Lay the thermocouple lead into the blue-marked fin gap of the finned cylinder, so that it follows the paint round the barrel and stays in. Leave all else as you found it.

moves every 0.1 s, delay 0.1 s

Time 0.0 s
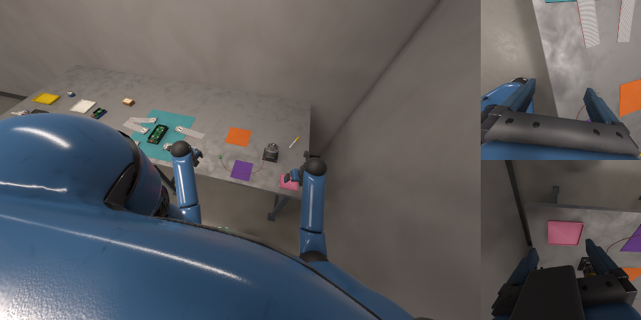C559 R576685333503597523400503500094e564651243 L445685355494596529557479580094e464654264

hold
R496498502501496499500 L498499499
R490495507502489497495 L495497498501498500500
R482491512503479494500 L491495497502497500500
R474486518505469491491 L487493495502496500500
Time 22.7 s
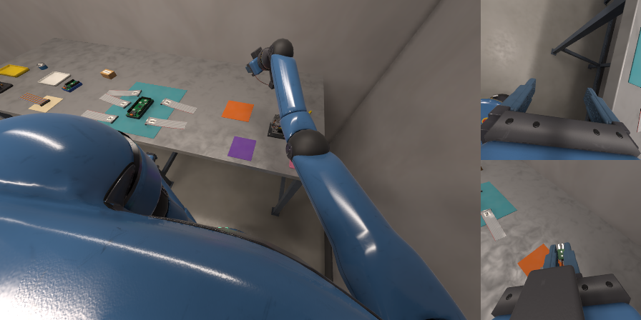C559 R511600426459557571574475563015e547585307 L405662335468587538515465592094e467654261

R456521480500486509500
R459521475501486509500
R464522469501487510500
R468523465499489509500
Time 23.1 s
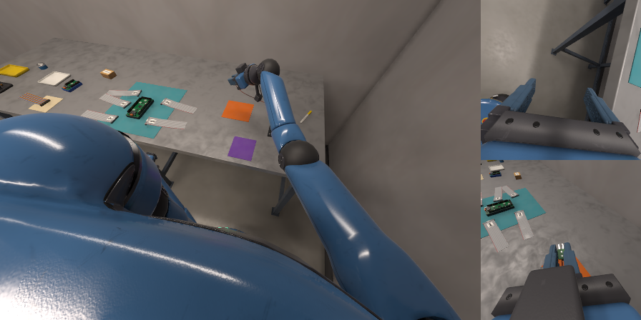C559 R492610416438550560562484577015e544597302 L405662335468587538515465592094e467654261

R476525463497491507500
R482527461496493505500
R488529460494494502500
R492529461492496499500
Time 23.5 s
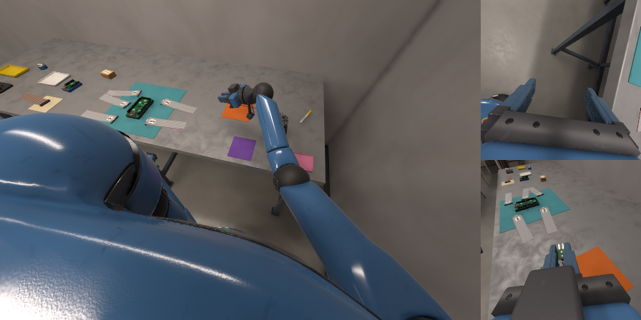C559 R483622399427547550553493584015e544614293 L404662335468587538515465592094e467654261

R494526467492497497500
R496521475494498497500 L500500500
R497511487
R496504495498500500500
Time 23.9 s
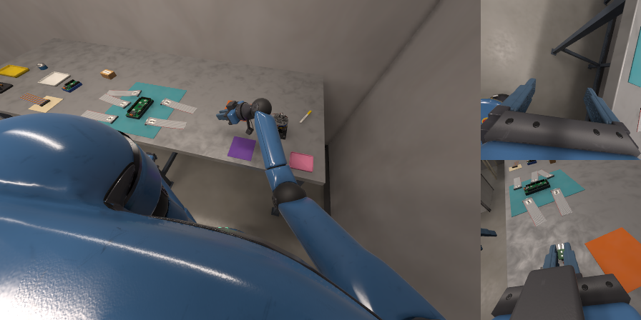C559 R482632386427554543550499586015e544622287 L404662335468587538515465592094e467654261

hold
hold
R502490510502500502500
R507480521505501503500
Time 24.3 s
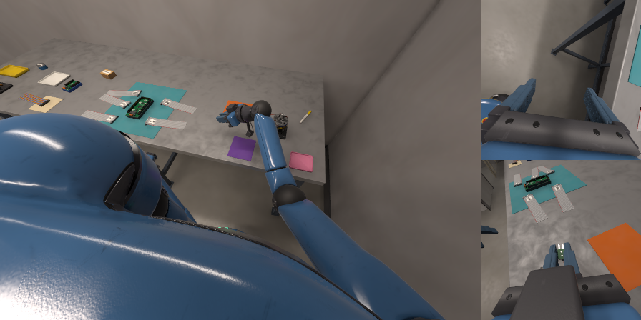C559 R482632386427554542550500586015e544621288 L404662335468587538515465592094e467654261

R509472531507502504500 L499500500
R511468538508504503500
R515468539507506499500 L500500500
R520469538506507496500
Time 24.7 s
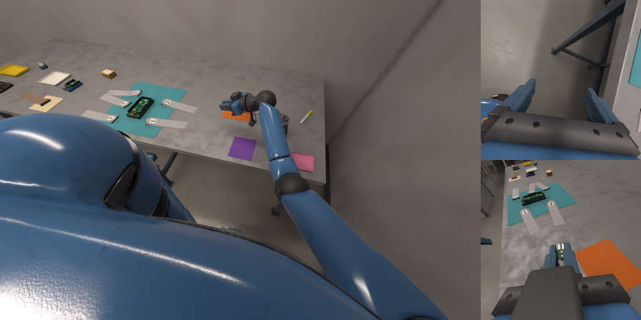C559 R487620400427546550553493584015e546610296 L405662335468587538515465592094e467654261

R527471537504510493500
R531474535501513491500
R535475532499514490500
R539476528499515490500 L500500500
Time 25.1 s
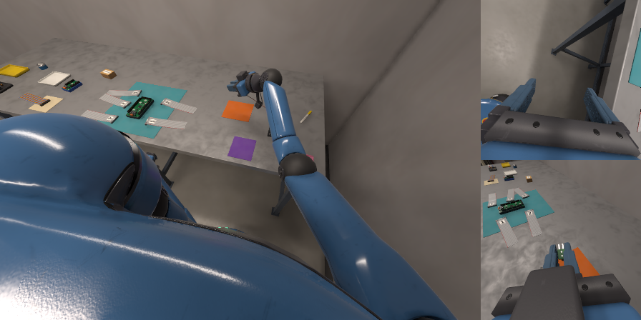C559 R498608416441551562564483575015e547594304 L404662335468587538515465592094e467654261

R542476524500515490500
R545476520501515491500
R547476515500515493500
R548479511498516495500 L500499500
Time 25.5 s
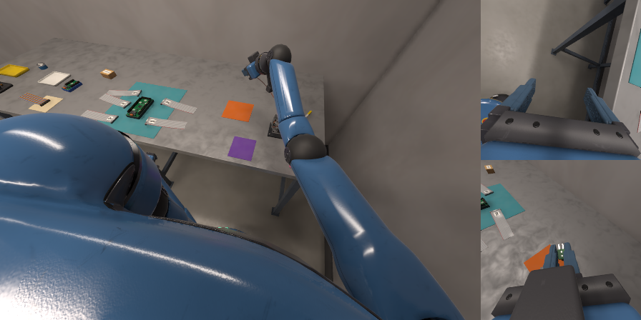C559 R517597427463558573576474559015e550584308 L405662335468587538515465592094e467654261

R548482509497517497500
R547485507497517500500
R548488506497517502500
R549491505498517503500
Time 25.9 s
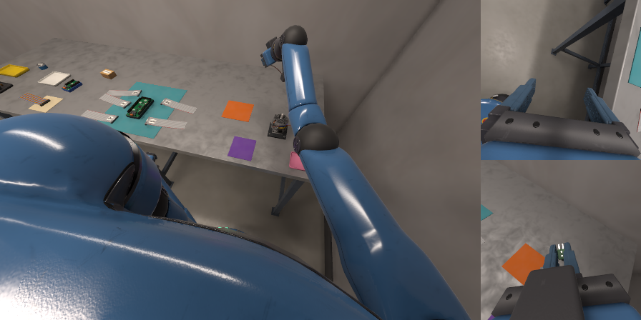C559 R538590431484562577588474539015e555577309 L405662335468587538515465592094e467654261

R546494503499516505500
R541499502499515508500
R537499501499515509500
R533499500499515510500
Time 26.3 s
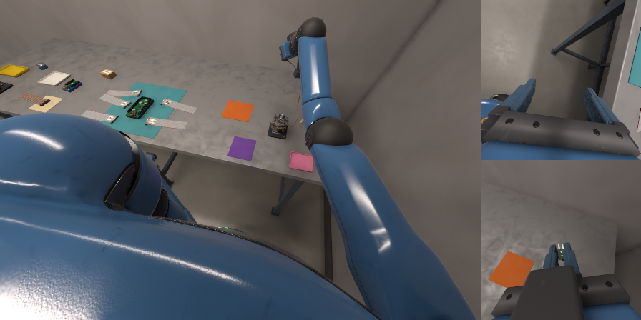C559 R558588432497563578597484517015e561575310 L404662335468587538515465592094e467654261

R531499499500514510500
R532500499501514510500
R535502498501514511500
R537503497501514511500
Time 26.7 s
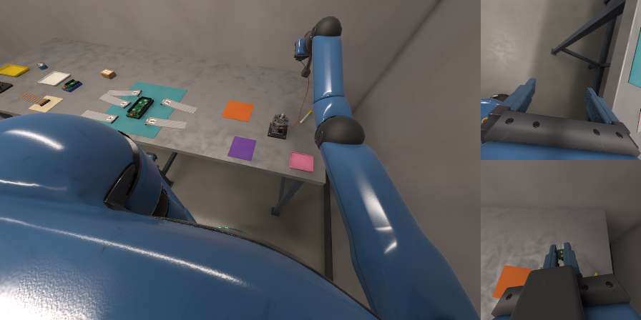C559 R573588432504563578600500495015e567575310 L405662335468587538515465592094e467654261

R538505497501513511500
R538507496501513511500
R538509494501514511500
R537510493501514510500
